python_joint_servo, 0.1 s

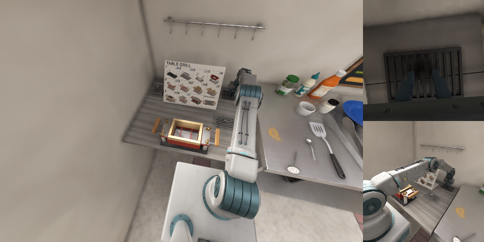R joints 6 72 -7 41 11 52 -10, 820 -108 28, 26 -1 -97, -5 -100 -1, 32. Torso joints 538. Base. Camera -5 164 719, 56 11 -82, 19 -98 0
arm.servo_j([0.107, 1.263, -0.129, 0.722, 0.193, 0.903, -0.175])
arm.gripper.move(0.032)
torso.move(0.538)
base.move(0.000, 0.000, 0.000)

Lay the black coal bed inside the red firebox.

arm.servo_j([0.108, 1.266, -0.128, 0.728, 0.193, 0.893, -0.176])
